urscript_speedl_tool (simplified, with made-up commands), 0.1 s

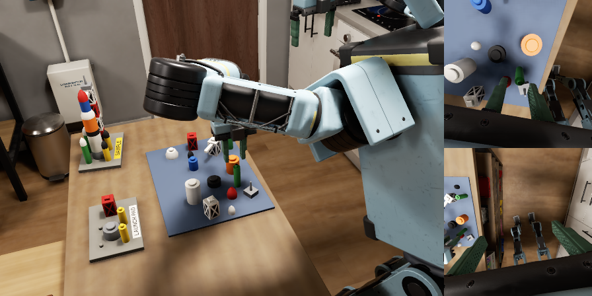R 229 425 1107, 0 100 0, 85 0 52, 110. L -5 656 873, -1 100 -1, 96 1 27, 35. Base. Camera 768, -3 58 81, 100 6 0

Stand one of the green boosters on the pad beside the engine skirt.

right: speedl(in_tool([0.000, 0.000, 0.000, 0.00, 0.00, 0.00]), a=5)
right: rq_move(0)
left: speedl(in_tool([0.005, 0.005, -0.004, 0.00, 0.00, 0.00]), a=5)
left: rq_move(174)
set_base([0.000, 0.000, 0.00])
